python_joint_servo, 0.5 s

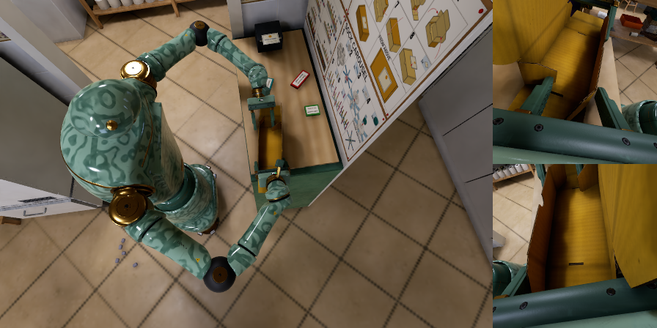R joints 92 46 -91 95 -67 54 -75, 540 -78 28, 0 81 -59, 100 -1 -1, 101. L joints 98 48 -100 94 -49 50 -89, 541 87 35, 0 -85 -52, -100 1 0, 64. Torso joints 224. Base. Camera 469 -402 911, -2 35 -93, 99 -12 -7
right.servo_j([1.605, 0.801, -1.580, 1.666, -1.172, 0.938, -1.312])
right.gripper.move(0.101)
left.servo_j([1.704, 0.830, -1.746, 1.647, -0.864, 0.865, -1.553])
left.gripper.move(0.064)
torso.move(0.224)
base.move(0.000, 0.000, 0.000)

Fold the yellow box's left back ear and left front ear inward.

right.servo_j([1.603, 0.793, -1.580, 1.658, -1.169, 0.949, -1.325])
right.gripper.move(0.099)
left.servo_j([1.705, 0.841, -1.745, 1.656, -0.867, 0.862, -1.553])
left.gripper.move(0.048)
